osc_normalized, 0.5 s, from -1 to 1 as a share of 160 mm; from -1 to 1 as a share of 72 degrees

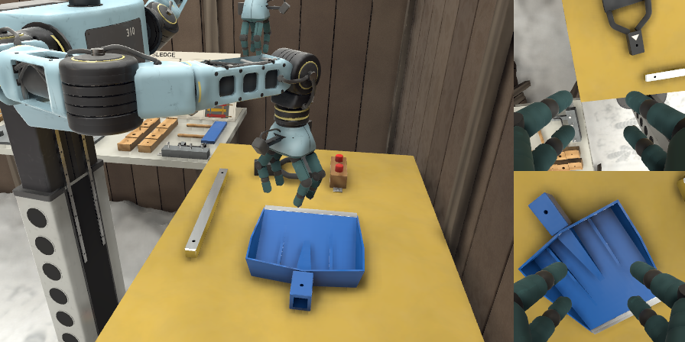R 513 -106 1021, -1 1 -100, -90 43 1, 55, tips 19 -36 131, 19 35 131, -19 35 131, -19 -35 131. L 304 372 1175, 0 0 -100, 0 -100 0, 46, tips 19 31 131, 19 -32 131, -19 -32 131, -19 32 131. Base. Camera 659 -786 1409, -26 85 -45, 96 29 0

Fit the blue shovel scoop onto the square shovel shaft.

[0.271, -0.471, -0.417, -0.005, -0.001, 0.369, -0.11, 0.000, -0.061, 0.004, 0.000, 0.080, 0.011, 0.000, 0.080, 0.011, 0.000, -0.080, 0.011, 0.000, 0.000, 0.000, 0.000, 0.000, 0.000, 0.11, 0.000, 0.061, 0.007, 0.000, -0.079, 0.014, 0.000, -0.079, 0.014, 0.000, 0.082, 0.014, 0.000, 0.000, 0.000]
